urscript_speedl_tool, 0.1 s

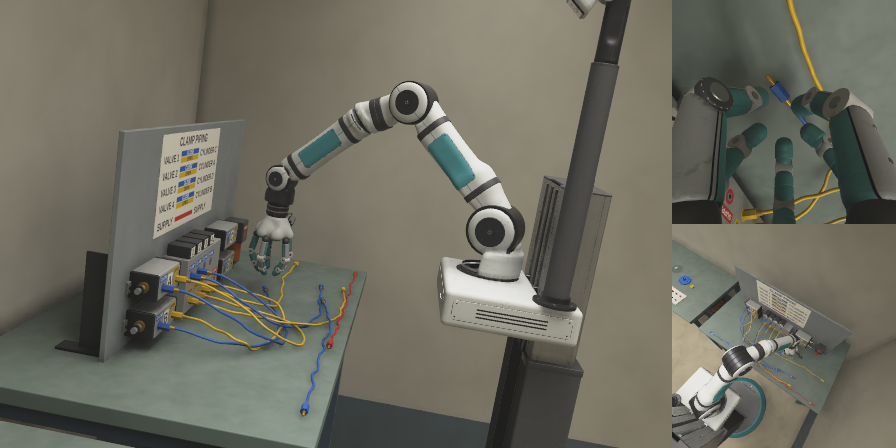R -111 494 1840, -2 100 4, 24 5 -97, 40, tips 0 -35 147, 23 -8 147, 14 20 147, -14 20 147, -24 -8 147. Base. Camera 565, 3 19 98, 99 -15 0

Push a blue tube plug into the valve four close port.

speedl(in_tool([0.002, 0.010, 0.117, 0.00, 0.00, 0.00]), a=5)
rq_move(191)
set_thumb([0.000, 0.000, 0.000])
set_index([0.000, 0.000, 0.000])
set_middle([0.000, 0.000, 0.000])
set_ring([0.000, 0.000, 0.000])
set_little([0.000, 0.000, 0.000])
set_base([0.000, 0.000, 0.00])
